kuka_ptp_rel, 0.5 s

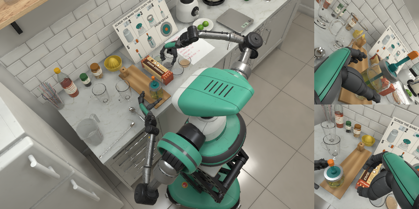R joints 74 83 -43 130 92 -70 53, 414 -207 1159, -1 39 -92, 100 5 1, 46, tips 15 17 125, 24 77 125, 6 77 125, -10 40 66, -21 39 59. L joints 14 44 -48 128 -23 -22 145, 420 -33 1005, 22 -97 -8, -97 -22 1, 96, tips 15 11 123, 21 -104 125, 4 -105 125, -13 -105 122, -28 -103 103. Torso joints 285. Base. Camera -221 459 2229, 40 -33 -85, -77 -63 -12

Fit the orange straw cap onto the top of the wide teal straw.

R: PTP_REL {A1 -0.93, A2 3.54, A3 -0.04, A4 -0.35, A5 3.49, A6 3.42, A7 -2.49}
R: GRIP(45.7)
L: PTP_REL {A1 -2.64, A2 14.02, A3 10.79, A4 6.79, A5 9.87, A6 3.71, A7 2.96}
